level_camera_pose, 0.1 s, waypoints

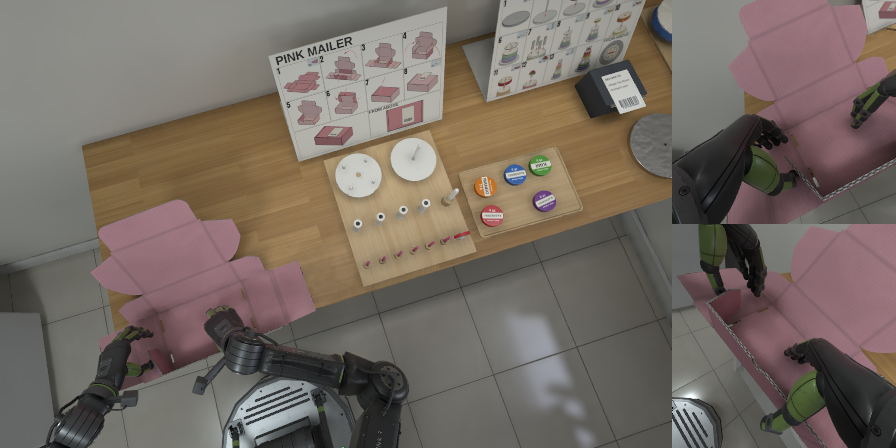R -271 1022 -50, -4 97 -23, -70 14 70, 96, tips 15 -8 123, 21 106 124, 4 109 126, -12 107 122, -28 104 102. L -445 1001 -75, 29 95 11, 32 1 -95, 47, tips 15 -20 124, 21 -80 126, 4 -85 125, -12 -85 121, -28 -87 109. Base. Camera 1050, 0 97 22, 100 0 0
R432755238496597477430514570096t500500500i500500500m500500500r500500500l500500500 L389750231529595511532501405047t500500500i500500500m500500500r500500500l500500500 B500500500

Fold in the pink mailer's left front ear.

R433757237497597475431516570096m500499500l500501500 L396750236530595508532498405059t500513500i500496500m500500501 B500499500
